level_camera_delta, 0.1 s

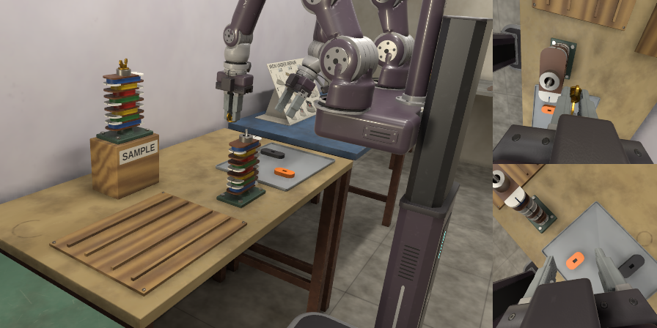R 151 342 1427, -45 87 -20, -40 1 92, 65. L -19 323 1243, -1 100 1, -85 -2 52, 17. Base. Camera 1347, 2 35 94, 100 -7 0

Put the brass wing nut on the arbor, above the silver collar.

R500500500500500500500 L534498481499501499483 B500500500
